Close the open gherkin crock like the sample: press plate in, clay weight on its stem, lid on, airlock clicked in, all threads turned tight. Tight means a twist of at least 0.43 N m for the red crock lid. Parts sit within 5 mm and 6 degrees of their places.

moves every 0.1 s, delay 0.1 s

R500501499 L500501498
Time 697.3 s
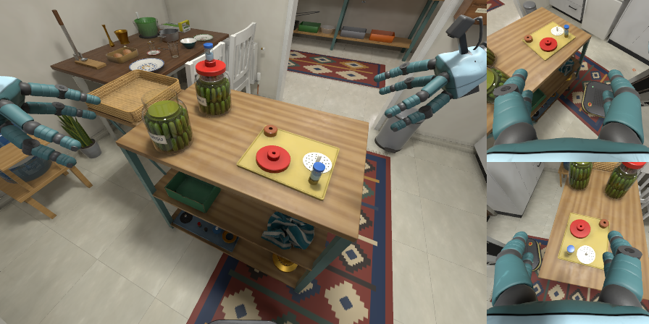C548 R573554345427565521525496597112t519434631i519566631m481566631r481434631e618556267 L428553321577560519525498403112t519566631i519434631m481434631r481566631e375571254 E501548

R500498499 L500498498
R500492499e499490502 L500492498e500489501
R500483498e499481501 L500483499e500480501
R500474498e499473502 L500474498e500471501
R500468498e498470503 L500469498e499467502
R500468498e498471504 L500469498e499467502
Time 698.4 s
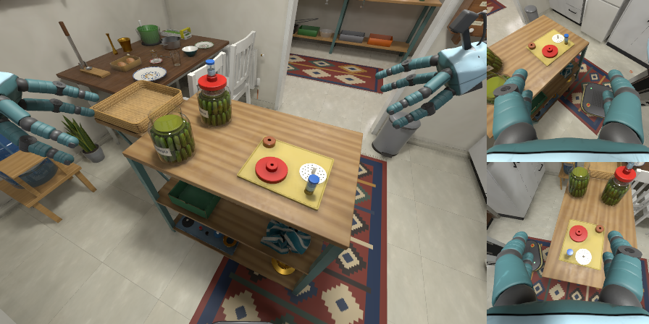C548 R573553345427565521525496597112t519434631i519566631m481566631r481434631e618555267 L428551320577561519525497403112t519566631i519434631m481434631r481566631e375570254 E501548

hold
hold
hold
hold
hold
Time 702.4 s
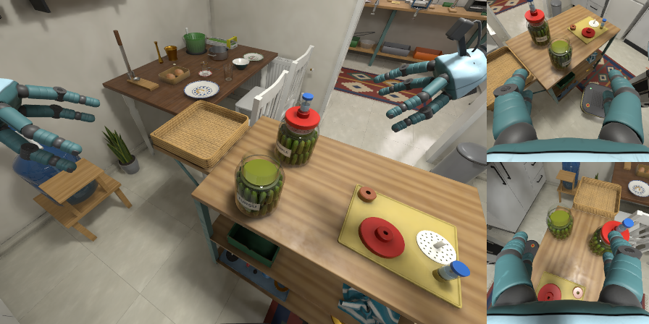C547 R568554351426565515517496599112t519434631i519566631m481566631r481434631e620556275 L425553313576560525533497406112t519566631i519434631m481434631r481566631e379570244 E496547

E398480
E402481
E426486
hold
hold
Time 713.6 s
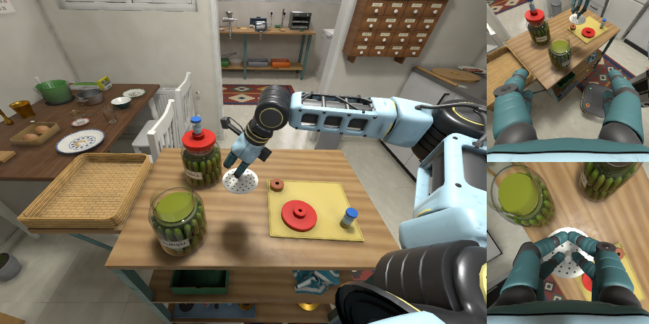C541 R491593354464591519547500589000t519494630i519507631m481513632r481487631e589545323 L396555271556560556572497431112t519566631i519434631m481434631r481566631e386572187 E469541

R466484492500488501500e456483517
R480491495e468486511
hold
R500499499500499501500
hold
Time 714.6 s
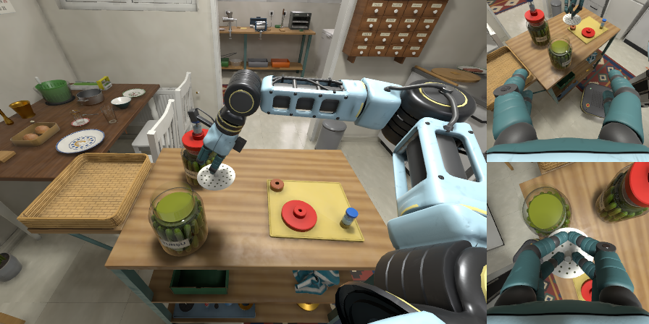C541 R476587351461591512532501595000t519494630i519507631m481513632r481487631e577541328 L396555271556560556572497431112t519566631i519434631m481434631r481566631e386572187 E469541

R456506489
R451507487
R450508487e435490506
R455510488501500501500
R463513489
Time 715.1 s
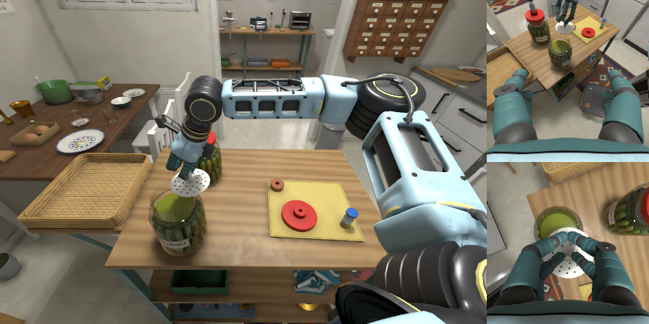C541 R458589346461591512532501595000t519494630i519507631m481513632r481487631e559538333 L396555271556560556572497431112t519566631i519434631m481434631r481566631e386572187 E469541

R475515493
R487517496
R496515498
R500513499
R502510499
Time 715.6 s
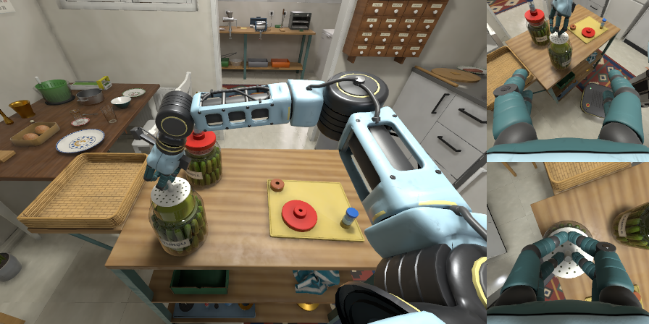C541 R446596343461591513532500595000t519494630i519507631m481513632r481487631e548540333 L396555271556560556572497431112t519566631i519434631m481434631r481566631e386572187 E469541

R502509500
R502509500
R503511500
R503514500
R503517500
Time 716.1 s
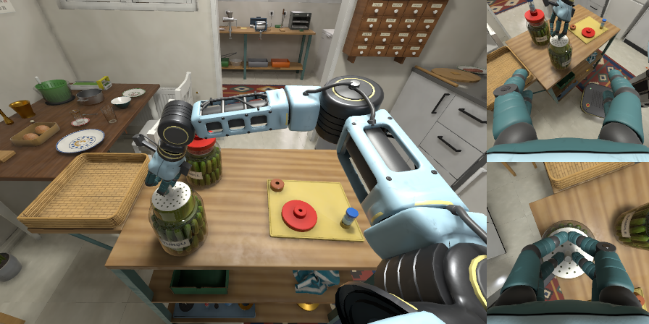C541 R446600343461591513532500595000t519494630i519507631m481513632r481487631e548541334 L396555271556560556572497431112t519566631i519434631m481434631r481566631e386572187 E469541

R502518500
R502519500
R502517500
R502515500
R502512500e482499498
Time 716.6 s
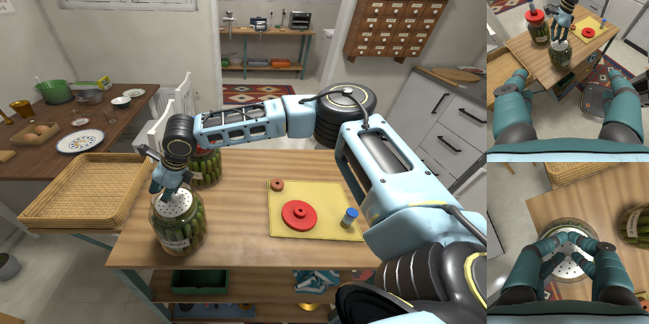C541 R446607343461591513532500595000t519494630i519507631m481513632r481487631e547544334 L396555271556560556572497431112t519566631i519434631m481434631r481566631e386572187 E469541

R503509500e482498498
R503505500e483497498
Re485501499
hold
hold
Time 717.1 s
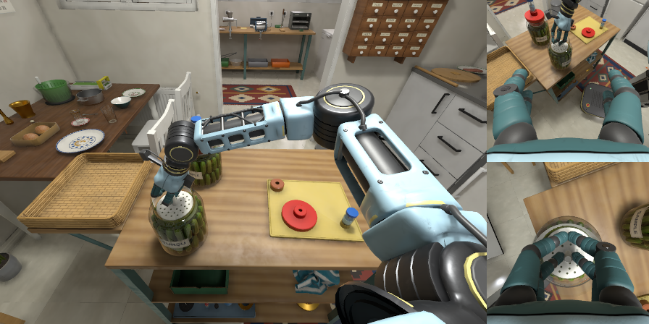C541 R446610343461591513532500595000t519494630i519507631m481513632r481487631e547544334 L396555271556560557572497431112t519566631i519434631m481434631r481566631e386572187 E469541

hold
hold
R502501500t500497500i500501499m500497498r500503498
R502500500t500489500i500510500m500504499r500496499
R502497500t500484501i500516501m500508500r500491500
R502486500i500514501m500509500r500491500
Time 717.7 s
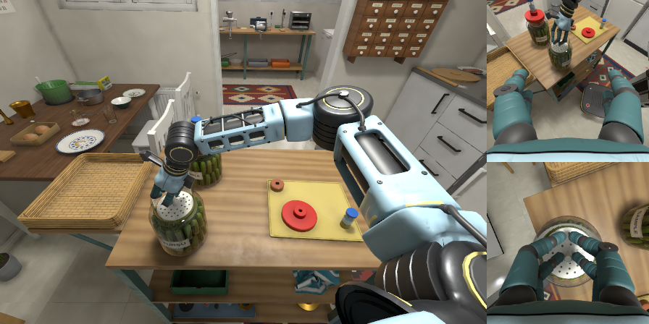C541 R446610343461591513532500595008t519487631i519511630m481515631r481485631e547545334 L396555271556560556572497431112t519566631i519434631m481434631r481566631e386572187 E469541

R503473500t500493500m500506500
R506468501r500497500
R512470504i500501500
R521480508500502500500e502489498
R531491513500505499500t500501500e510491498
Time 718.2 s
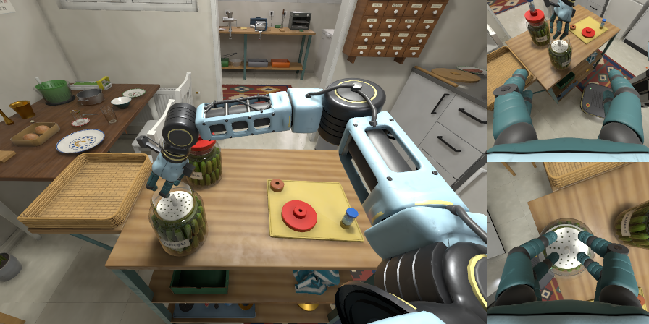C541 R449599345461591513532500595029t519477631i519522631m481522631r481478631e551541334 L396555271556560557572497431112t519566631i519434631m481434631r481566631e386572187 E469541

R542503518500510499500e519494498
R551512521500515499500
R557518523500516500500
R560522525499516500500
R561523525499515500500
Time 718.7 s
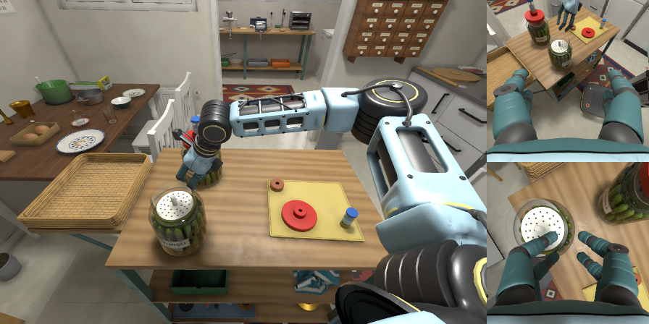C541 R467602352463591520548500588028t519478631i519522631m481522631r481478631e564541333 L396555271556560557572497431112t519566631i519434631m481434631r481566631e386572187 E469541

R561523525499515499500e528508492
R560523525500515499500e528506490
R560523526500515499500
R560523525500515499500
R561523525500515499500
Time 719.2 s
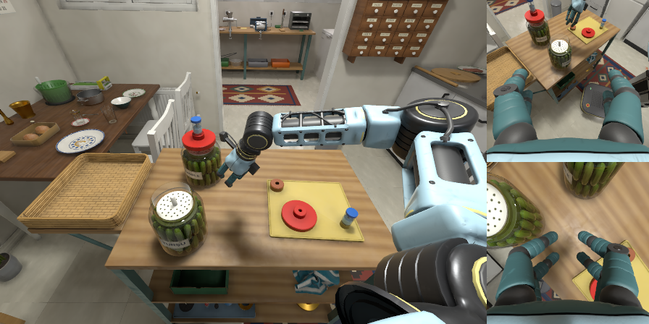C541 R493612364469591527567501575028t519478631i519522631m481522631r481478631e583547327 L396555271556560557572497431112t519566631i519434631m481434631r481566631e386572187 E469541

R561523525500515499500
R560523526500515499500
R560523526500514499500
R560523525500514499500
R558522524500514500500
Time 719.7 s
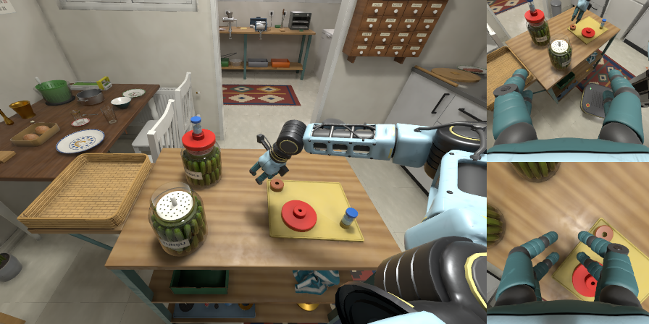C541 R519621375476592533581500558028t519478631i519522631m481522631r481478631e596553318 L396555271556560557572497431112t519566631i519434631m481434631r481566631e386572187 E469541

R554521523500514500500
R546517520500512499500
R537514515500509499500
R523509509
hold
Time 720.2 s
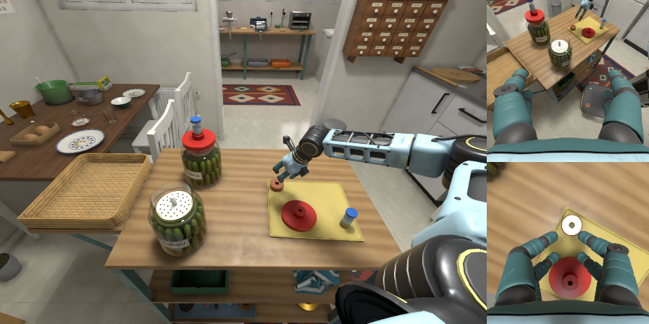C541 R539629384483592536590500543028t519478631i519522631m481522631r481478631e601556313 L396555271556560557572497431112t519566631i519434631m481434631r481566631e386572187 E469541

R504502502500501500500
hold
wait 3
R501501500
R501500500
hold
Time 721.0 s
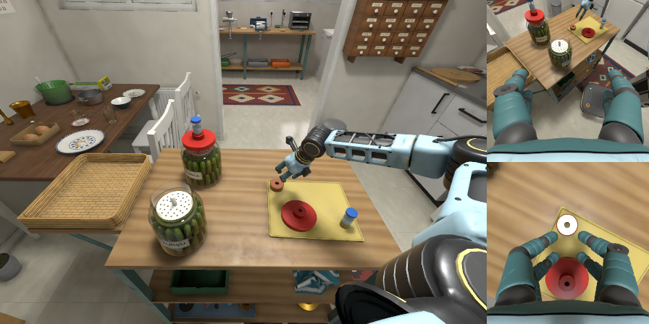C541 R540629384483592537591500542028t519478631i519522631m481522631r481478631e602556312 L396555271556560557572497431112t519566631i519434631m481434631r481566631e386572187 E469541

hold
R501501500
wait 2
R499508505495500498500t500488500i500512500m500512500r500488500e487495515
R497515510491500496500t500485500i500515500m500515500r500485500e475493525
R494522516485499493500t500487500e460493536
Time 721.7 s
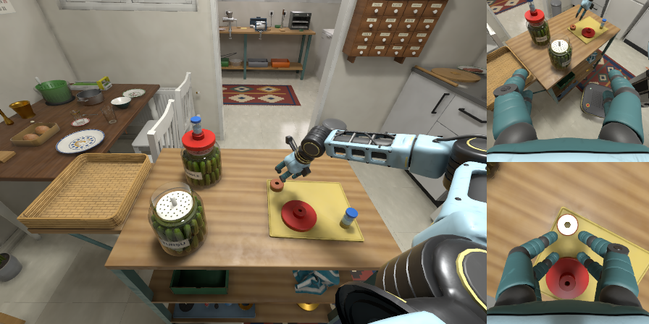C541 R540629385484592535591500542032t519476631i519524631m481524631r481476631e601556313 L396555271556560557572497431112t519566631i519434631m481434631r481566631e386572187 E469541

R493526520482499491500e449497540
R492527520480499490500e439501540
R492528519480500491500
R492530516484500493500
R494534513489500495500
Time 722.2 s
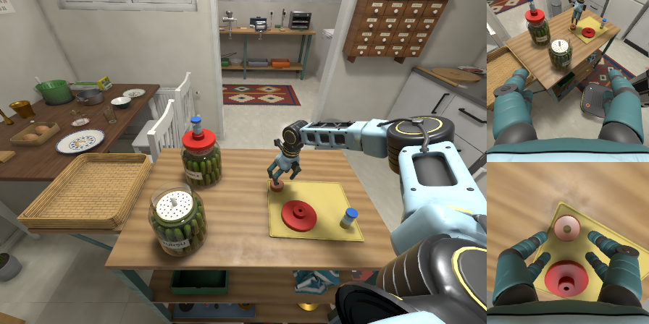C541 R537640391496599510590500543057t519463631i519537631m481537631r481463631e580556328 L396555271556560557572497431112t519566631i519434631m481434631r481566631e386572187 E469541

R497533509
R500529505
R501519503
hold
hold
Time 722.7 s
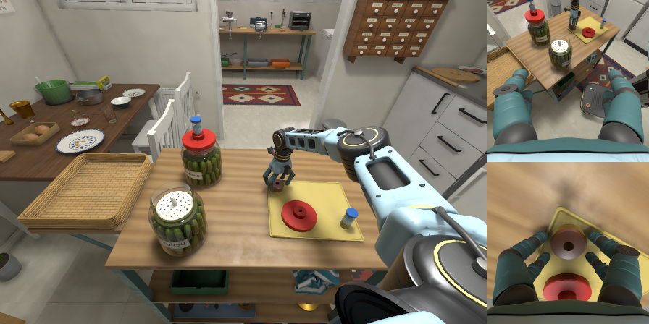C541 R535652394500600499590500543057t519463631i519537631m481537631r481463631e565565332 L396555271556560557572497431112t519566631i519434631m481434631r481566631e386572187 E469541

hold
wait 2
R502501502
hold
hold
R501502502
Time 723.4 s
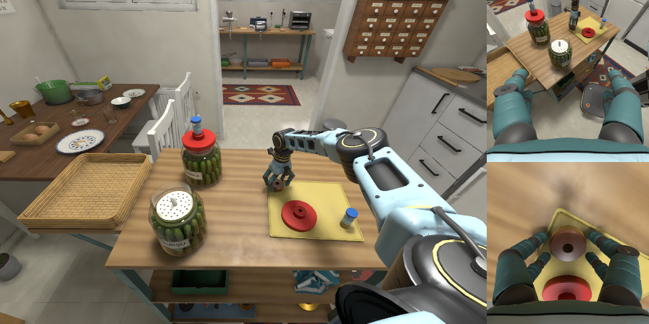C541 R535653395500600500590500543057t519463631i519537631m481537631r481463631e565565333 L396555271556560557572497431112t519566631i519434631m481434631r481566631e386572187 E469541

hold
hold
hold
Rt500505500i500495500m500495500r500505500
R501502500
Rt500505500i500495500m500495500r500505500
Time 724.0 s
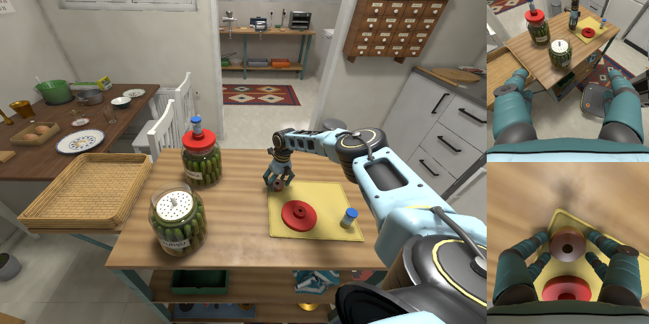C541 R535653395500600500590500543053t519466631i519535631m481535631r481465631e565566333 L396555271556560557572497431112t519566631i519434631m481434631r481566631e386572187 E469541

Rt500505500i500495500m500495500r500505500
R501501501t500505500i500495500m500495500r500505500
Rt500505500i500495500m500495500r500505500
Rt500499500i500494500m500499500r500505500
Ri500499500m500501500r500505500
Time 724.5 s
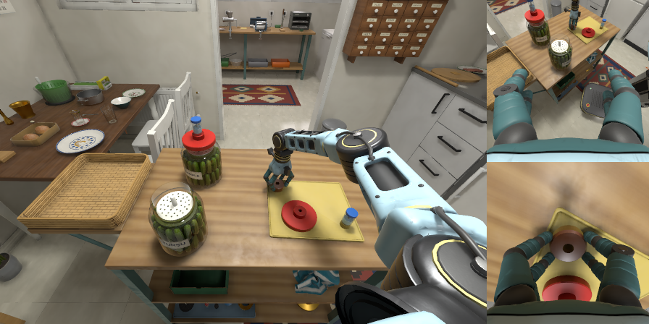C541 R535653395500600500590500543042t519471631i519530632m481530631r481472631e565565332 L396555271556560556572497431112t519566631i519434631m481434631r481566631e386572187 E469541

Rt500504499i500495499m500495499r500504499
Rt500511498i500486496m500485497r500513497
Rt500516496i500477493m500477494r500522493
Rt500516496i500475492m500476493r500524492
Rt500510497i500483495m500484495r500516495
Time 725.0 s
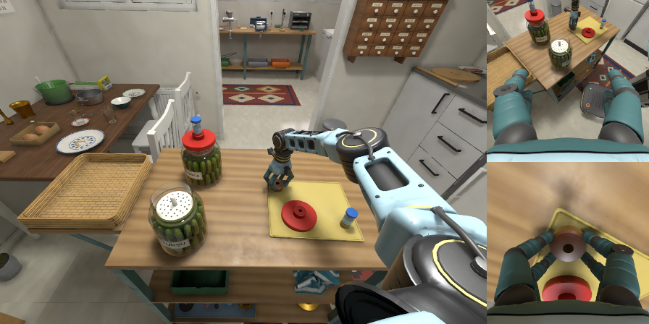C541 R535653395500600500590500543038t519473631i519527631m481528631r481474631e565565332 L396555271556560556572497431112t519566631i519434631m481434631r481566631e386572187 E469541

Rt500509498m500484496
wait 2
R501497501
R501491501
R498480499
R494471495
R485463490501497502500e513471500
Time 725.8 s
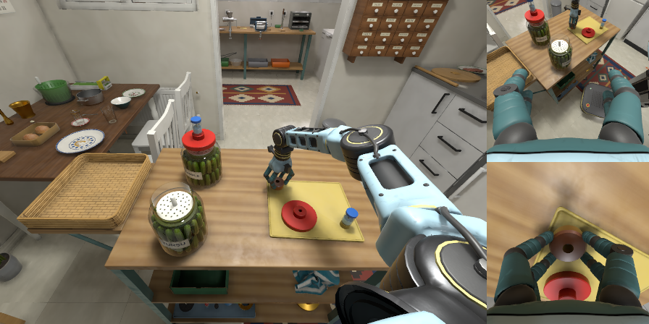C541 R535648394500600500590500543038t519473630i519527631m481527631r481474631e567564332 L396555271556560556572497431112t519566631i519434631m481434631r481566631e386572187 E469541

R477462485502493503500t499511497i500481494m500482494r500518494
R470463480503488505500t499513497i500479494m500480494r500521494
R466465476504484506500t499514496i500477492m500477492r500523492
R462464473505482507500m500478493
R458463471506481507500
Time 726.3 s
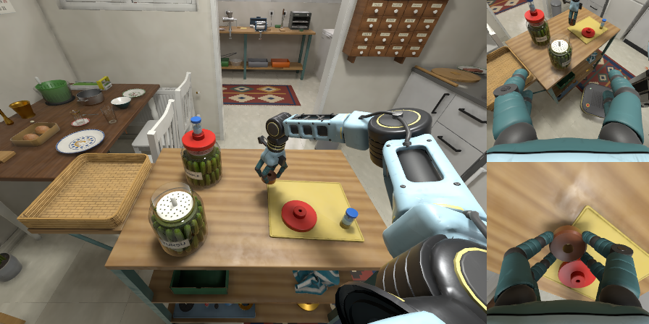C541 R523632387495600505583502555037t519473630i519527631m481527631r481474631e575554330 L396555271556560556572497431112t519566631i519434631m481434631r481566631e386572187 E469541

R456461469506482508500
R454461469505482508500e496482500
R454461469505482507500
R454461469505482507500
R454461468505482507500
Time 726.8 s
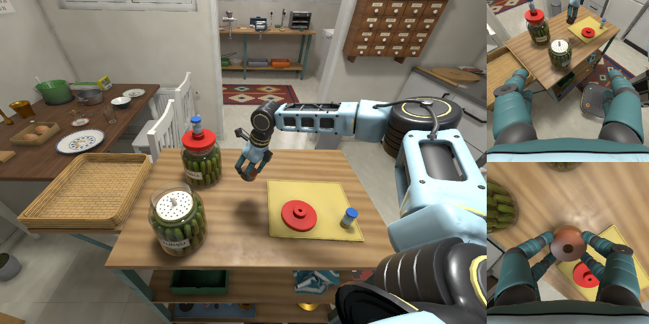C541 R503615374482598511565503576037t519473630i519527631m481527631r481474631e579547328 L396555271556560556572497431112t519566631i519434631m481434631r481566631e386572187 E469541

R455461468505482508500
R455462468506482508500e477483506
R455463469506482507500e472481507
R456468471504483505500e466481508
R455473471502485501500
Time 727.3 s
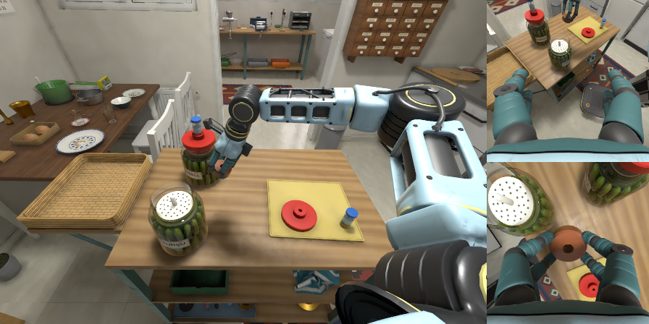C541 R482598360469594513542501591037t519473630i519527631m481527631r481474631e576542329 L396555271556560556572497431112t519566631i519434631m481434631r481566631e386572187 E469541

R452482472499490494500
R449488472496495486500
R450496474493498481500
R455502476493499480500e402488492
R463506480494500482500e412496486
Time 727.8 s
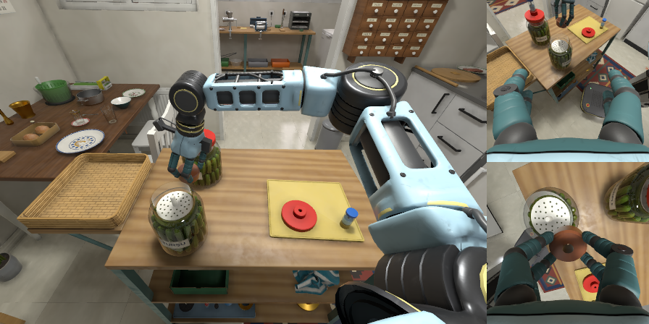C541 R461592349484599505531500595037t519473630i519527631m481527631r481474631e553535332 L396555271556560556572497431112t519566631i519434631m481434631r481566631e386572187 E469541

R471509483496500486500e425502483
R481514488497500492500
R489518492499500497500
R496519496
R500516498
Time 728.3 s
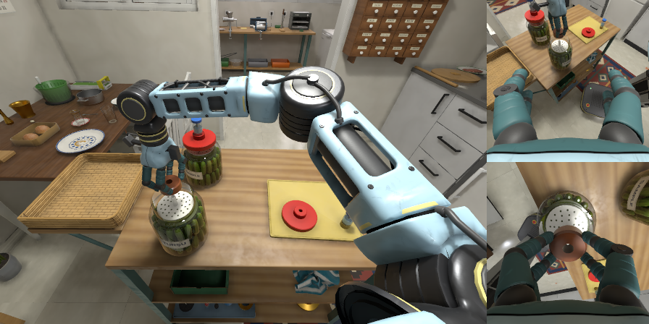C541 R450597343501600499531500595037t519473630i519527631m481527631r481474631e530536329 L397555271556560556572497431112t519566631i519434631m481434631r481566631e387572187 E469541

R502511499
hold
hold
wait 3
R503499499
R504499498
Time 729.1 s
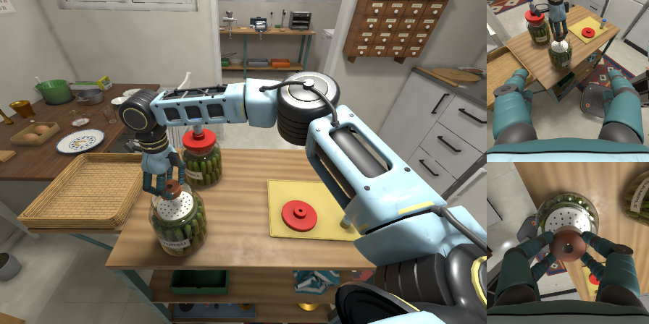C541 R450601342500600500531500595037t519473630i519527631m481527631r481474631e529538329 L397555271556560556572497431112t519566631i519434631m481434631r481566631e386572187 E469541

hold
R503500499
hold
Ri501477493m501477493r501523492
hold
R503502499
R503505499
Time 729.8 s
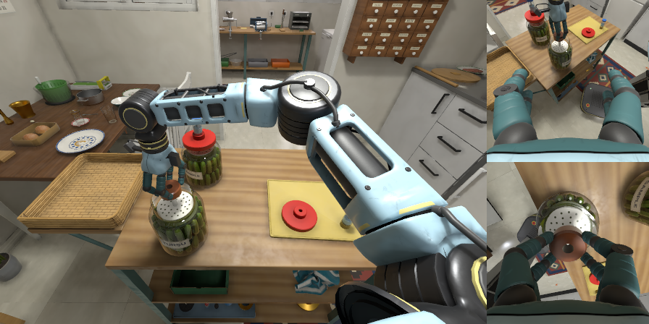C541 R450601342500600500531500595037t519473630i519527631m481527631r481474631e529538329 L397555271556560556572497431112t519566631i519434631m481434631r481566631e386572187 E469541

R503508499
R503508499
R503508499
R503508500
R503509500
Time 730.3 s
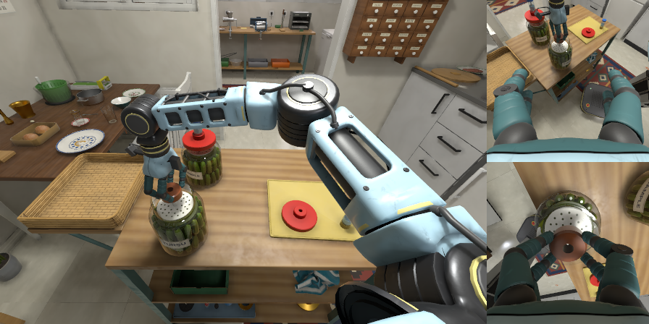C541 R450604342500600500531500595037t519473630i519527631m481527631r481474631e529539330 L397555271556560556572497431112t519566631i519434631m481434631r481566631e386572187 E469541

R503511500
R503513499
R502515499i501477493m501477493r501523492
R502515499i501477493m501477492r501523492
R503514500
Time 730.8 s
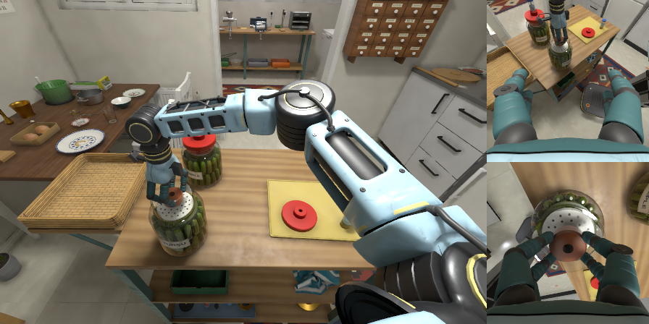C541 R450610342500600500531500595037t519473630i519527631m481527631r481474631e529542330 L397555271556560556572497431112t519566631i519434631m481434631r481566631e386572187 E469541

R503511500e482504494
R503508500e482503494
R502506499e482500493
Ri501477493m501477493r501523492e483502494
Ri501477493m501477493r501523492
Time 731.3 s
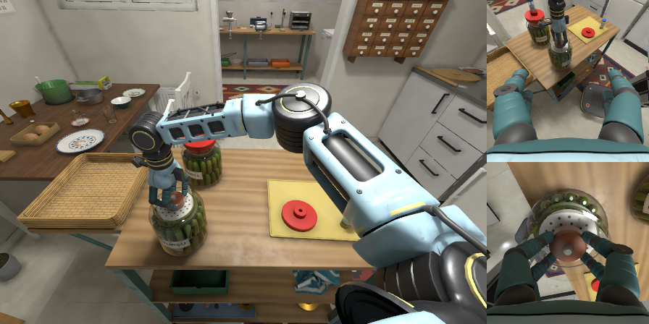C541 R450613342500600500531500595037t519473630i519527631m481527631r481474631e528543330 L397555271556560556572497431112t519566631i519434631m481434631r481566631e386572187 E469541

Ri501477493m501477493r501523492
R503500500i501477493m501477493r501523492
Ri501477493m501477492r501523492
Rt500507499i501488497m501488497r501512497
Rt500501500i500501500m500500501r500500501
R502499499t500498500i500502500m500502500r500498500
R502498499t500496500i500504500m500504500r500496500
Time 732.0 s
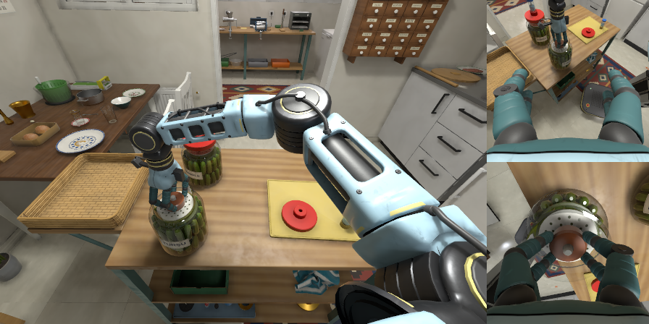C541 R450613342500600500531500595041t519472631i519529631m481529632r481473632e528543330 L397555271556560556572497431112t519566631i519434631m481434631r481566631e386572187 E469541

R503491499
R503480500
R504470500r500498500
R506466500i500501500r500498500
R513470501500501500500t499499500
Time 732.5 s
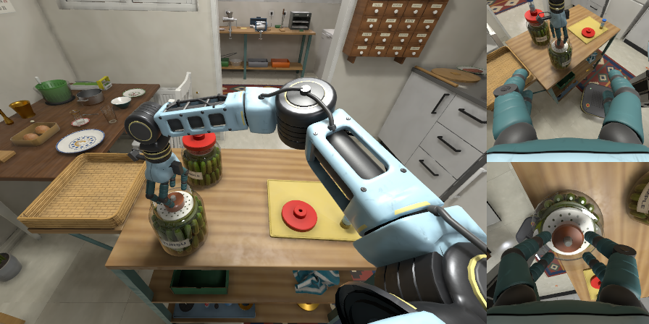C541 R450606342500600500531500595046t519469631i519531631m481532631r481469631e529541330 L397555271556560556572497431112t519566631i519434631m481434631r481566631e386572187 E469541

R523480502
R533490504501505501500e515487501
R540500504502511502500e524490503
R547508505503516503500e532492503
R554514505504517503500
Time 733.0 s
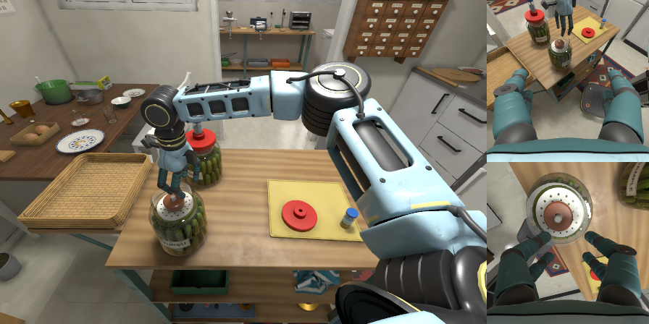C541 R461599343498600502539499592048t518468631i519532631m481532631r481468631e540535331 L397555271556560556572497431112t519566631i519434631m481434631r481566631e386572187 E469541

R560518506504517503500
R563520507504516503500
R564521507503516504500
R563521507503516504500
R563521507503516503500e544510489
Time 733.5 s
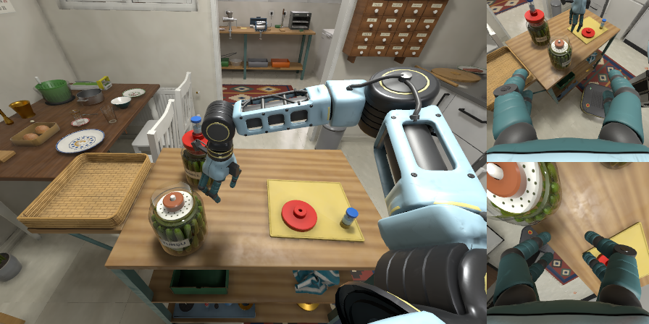C541 R486607346493599509561497579048t518468631i519532631m481532631r481468631e565537331 L396555271556560557572497431112t519566631i519434631m481434631r481566631e386572187 E469541

R563521507504516503500e543510485
R563521506504516503500e543514481
R563521506503516503500e544523477
R563521507503516503500
R563521507504516503500
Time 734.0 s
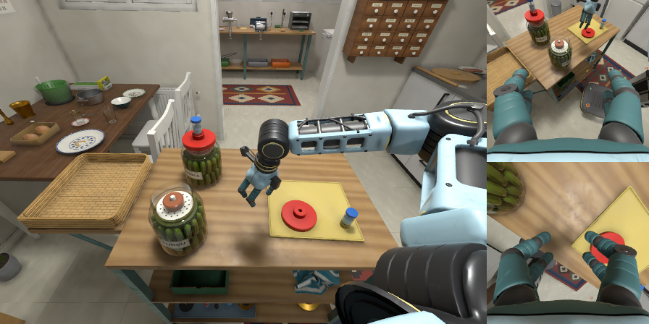C541 R512615349490598516578497562048t518468631i519532631m481532631r481468631e591546322 L396555271556560557572497431112t519566631i519434631m481434631r481566631e386572187 E469541

R562521507504516503500
R562521507504516503500
R561520507504516503500
R559519507503515502500
R552517506503513502500
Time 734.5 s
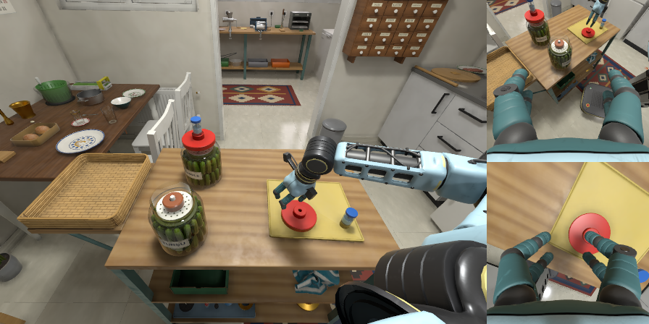C541 R541625353490596525592499540048t518468631i519532631m481532631r481468631e612560297 L396555271556560556572497431112t519566631i519434631m481434631r481566631e386572187 E469541

R543515505502511502500
R531511503502508501500
hold
R508503501
hold
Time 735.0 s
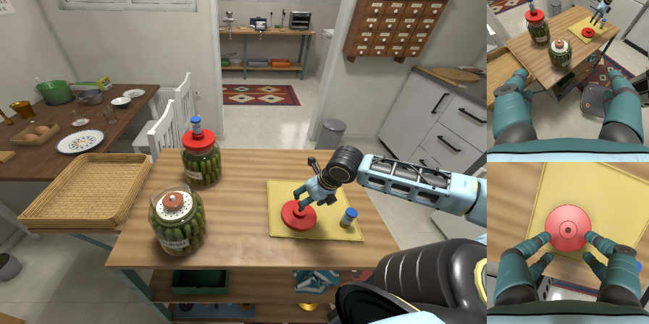C541 R553629354491595528596500529048t518468631i519532631m481532631r481468631e615563288 L396555271556560556572497431112t519566631i519434631m481434631r481566631e386572187 E469541

hold
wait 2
R501501500
R500502500
hold
hold
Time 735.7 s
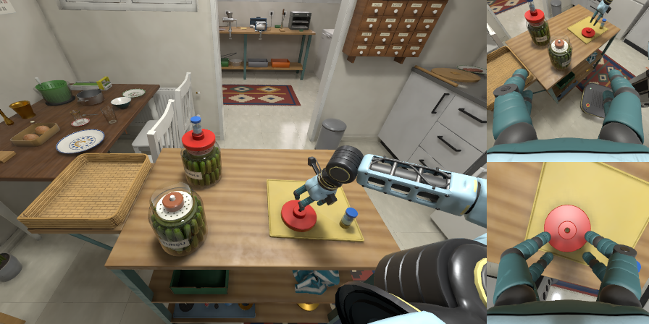C541 R553629354491595529596500529048t518468631i519532631m481532631r481468631e615563288 L396555271556560557572497431112t519566631i519434631m481434631r481566631e386572187 E469541

hold
R501507503496500499500t500501500i500498500m500498500r500502500
R500513506492500498500i500499500m500499500r500501500
R499520510487499496500
R498524511485499495500
R497527511483500495500
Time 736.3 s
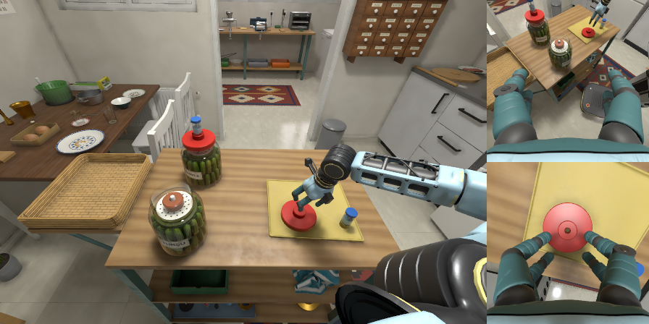C541 R552633356494598518595500530046t518469631i519531631m481531631r481469631e611560299 L396555271556560557572497431112t519566631i519434631m481434631r481566631e386572187 E469541

R497528510483500495500
R498531508488500497500
R499534506e477499526
R501531503e484503516
R501525501500500500500e489504511
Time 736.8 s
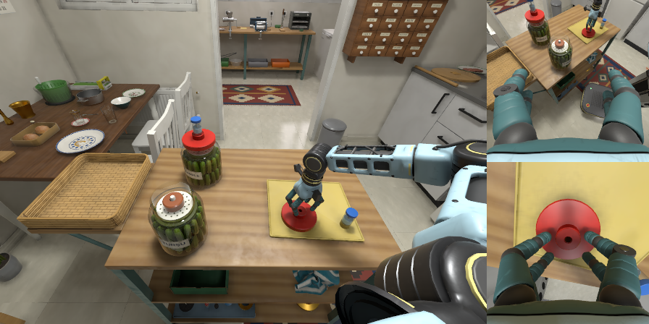C541 R551645359500600500595500530046t518469631i519531631m481531631r481469631e602556312 L396555271556560557572497431112t519566631i519434631m481434631r481566631e386572187 E469541

R501515501
hold
hold
R502501500
hold
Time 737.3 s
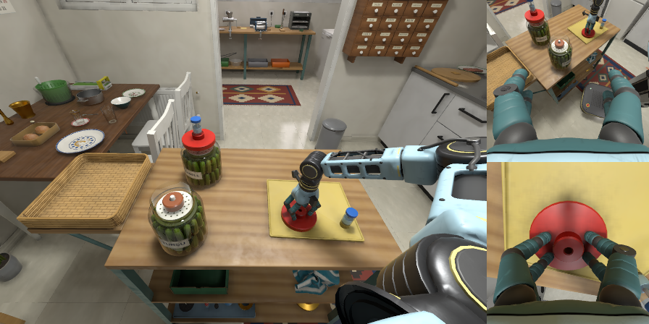C541 R551651359500600500595500530046t518469631i519531631m481531631r481469631e600557314 L396555271556560557572497431112t519566631i519434631m481434631r481566631e386571187 E469541

Rt500504500i500495500m500495500r500505500
hold
R502502499t500504500i500495500m500495500r500505500
Rt500504500i500495500m500495500r500506500
Rt500504500i500495500m500495500r500506500
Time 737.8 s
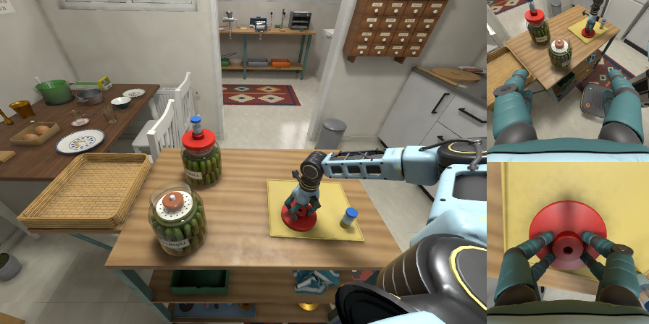C541 R551651359500600500595500530037t518473631i519527631m481527631r481473631e600558314 L396555271556560556572497431112t519566631i519434631m481434631r481566631e386571187 E469541

Rt500504500i500495500m500495500r500506500
Rt500504500i500498500m500495500r500506500
Rt500499501i500500499m500495500r500501500
Rt501500500i500498499m500499499r500502499
Rt500512496i500479493m500481493r500520492
Rt500523491i500466485m500468484r500534483
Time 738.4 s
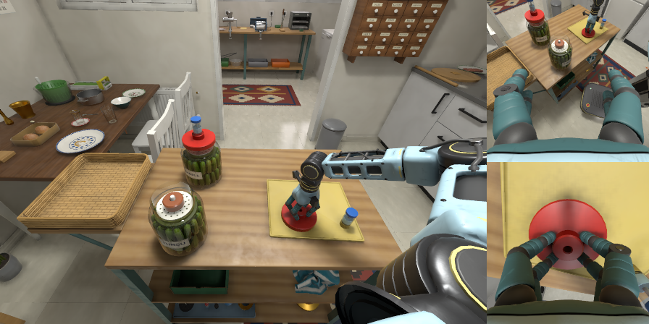C541 R551651359500600500595500530033t518475631i519524631m481521631r481478632e601558314 L396555271556560557572497431112t519566631i519434631m481434631r481566631e386571187 E469541

R501501501t500524489i500464482m500467482r500535481
Rt500523490m500468483r500533482
Rt499522491r500532483
Ri500464481m500468482r500533482
Rt499522491m500467482
Rt499523490i500463480m500466481r500534481
